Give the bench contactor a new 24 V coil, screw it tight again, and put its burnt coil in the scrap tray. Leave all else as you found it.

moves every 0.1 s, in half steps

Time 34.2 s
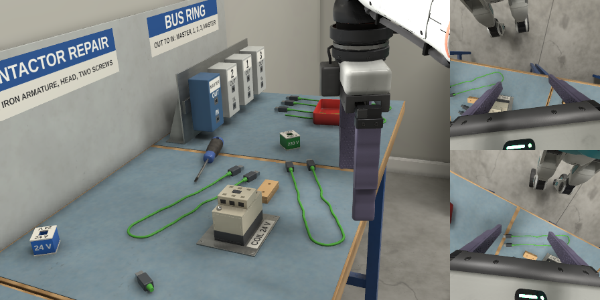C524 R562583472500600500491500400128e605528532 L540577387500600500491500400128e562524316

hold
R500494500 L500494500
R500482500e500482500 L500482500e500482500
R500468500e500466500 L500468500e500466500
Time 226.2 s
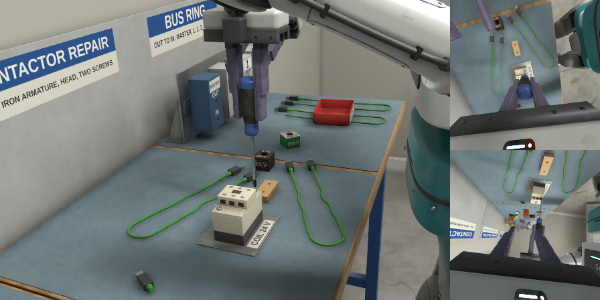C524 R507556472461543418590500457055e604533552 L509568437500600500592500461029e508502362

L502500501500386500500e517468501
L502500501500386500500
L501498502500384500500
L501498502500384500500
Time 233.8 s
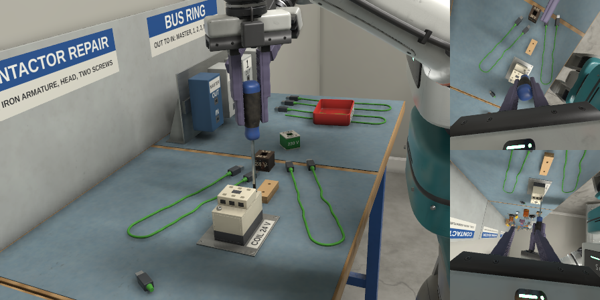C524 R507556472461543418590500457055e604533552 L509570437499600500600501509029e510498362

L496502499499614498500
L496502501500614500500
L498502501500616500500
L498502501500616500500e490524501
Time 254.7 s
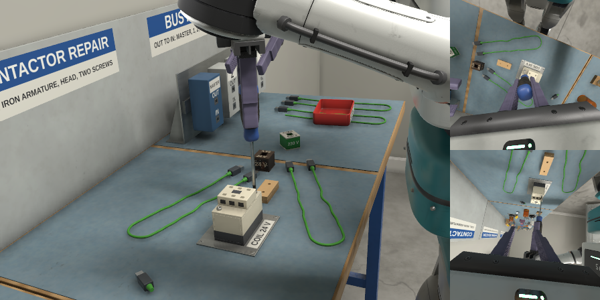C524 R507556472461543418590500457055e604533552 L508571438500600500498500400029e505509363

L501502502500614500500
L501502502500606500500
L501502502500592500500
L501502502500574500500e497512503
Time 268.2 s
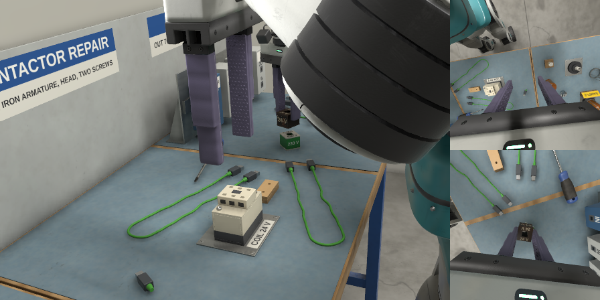C524 R534598520499600500439500579037e603531552 L501553372500600500457500410070e524514306

R566500593499552498500
R567500595499552498500
R568500592501552498500
R568500592502554499500
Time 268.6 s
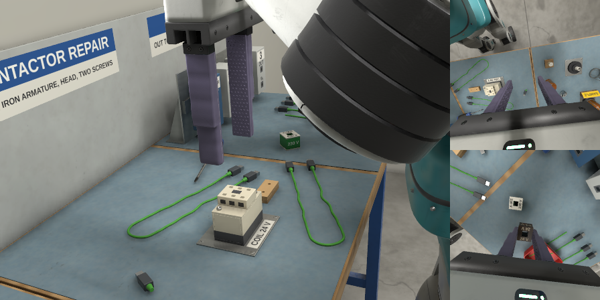C524 R549598540500600499474501597037e623538550 L501553372500600500457500410070e524514306

R566500593502552499500
R566500593502552499500
R563498589502550499500e547518482
R558500581501546498500e533518486
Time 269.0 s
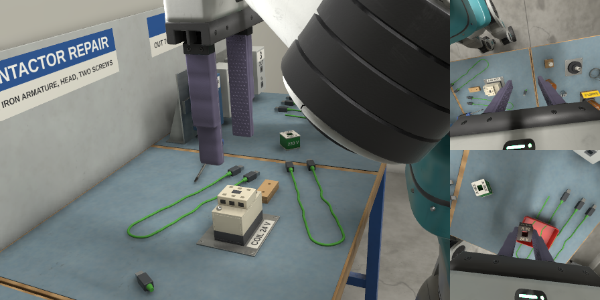C524 R563598560499600499514501599037e637542546 L501553372500600500457500410070e524514306

R543504558501532498500e520514490
R526508536502520499500
R509506516
R503502503500502500500
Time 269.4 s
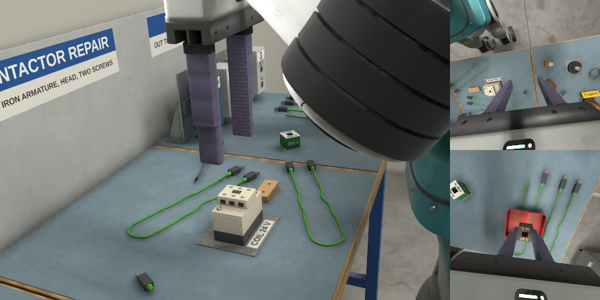C524 R570600569500600500531500595037e640544544 L501553372500600500457500410070e524514306

hold
hold
R498520499
R495542497
R497554497
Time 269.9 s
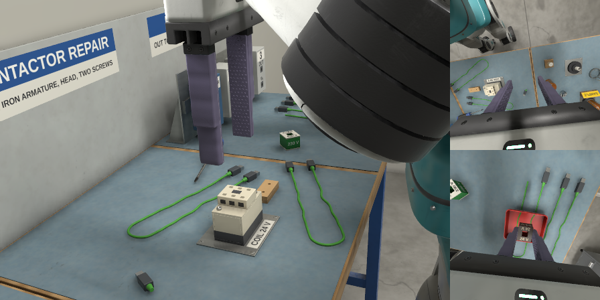C524 R570604569500600500531500595037e640544544 L501553372500600500457500410070e524514306

R498554499
R500542500
R500526500
R500512500
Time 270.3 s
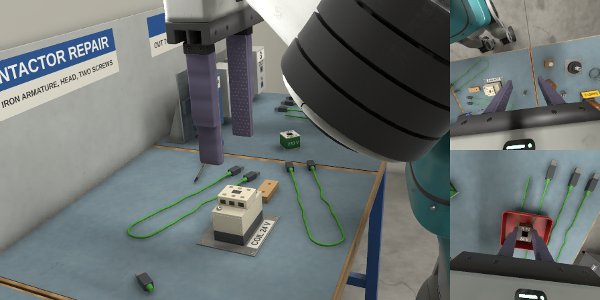C524 R569614569500600500531500595037e640543544 L501553372500600500457500410070e524514306

hold
hold
R500502500500500500519
hold
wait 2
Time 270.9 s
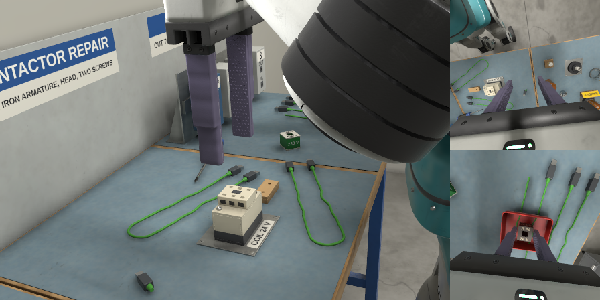C524 R569614569500600500531500595056e640543544 L501553372500600500457500410070e524514306

hold
hold
R500490500
R500472500
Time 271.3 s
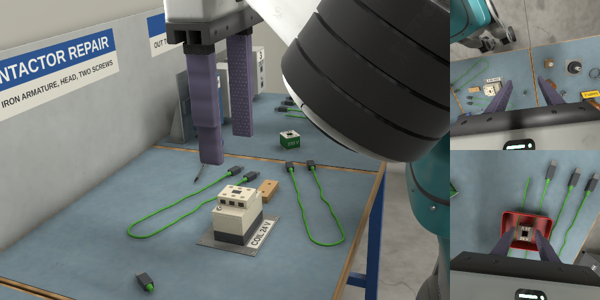C524 R570612569500600500531500595056e640543544 L501553372500600500457500410070e524514306

R499446498500500500528e498504501
R499422498e496508501
R500408500
R500406500
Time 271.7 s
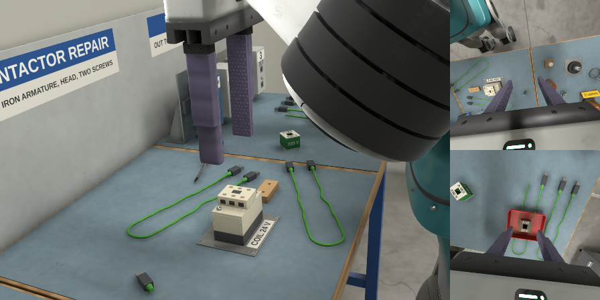C524 R569595569499600500531500595077e640544544 L501553372500600500457500410070e524514306

R500420500
R500442500
R500468500
R500488500
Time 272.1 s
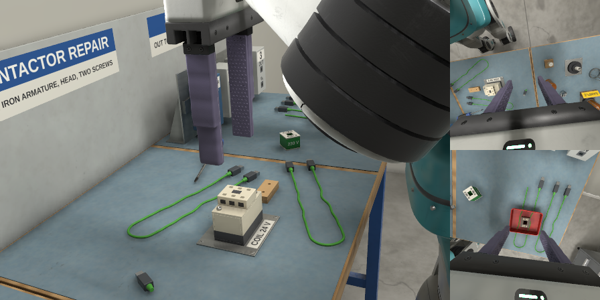C524 R569584569500600500531500595084e637542546 L501553372500600500457500410070e524514306

hold
hold
hold
hold
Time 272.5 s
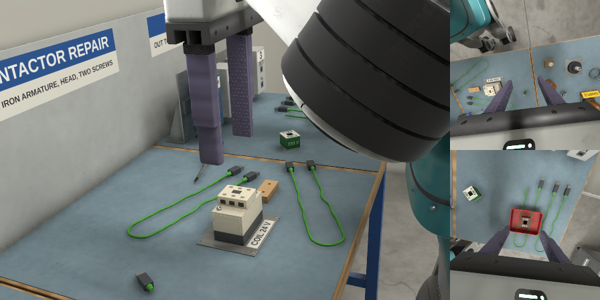C524 R569584569500600500531500595084e636542546 L501553372500600500457500410070e524514306

hold
hold
hold
hold
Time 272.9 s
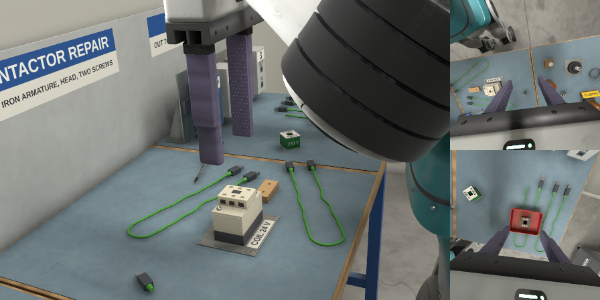C524 R569584569500600500531500595084e636542546 L501553372500600500457500410070e524514306

done
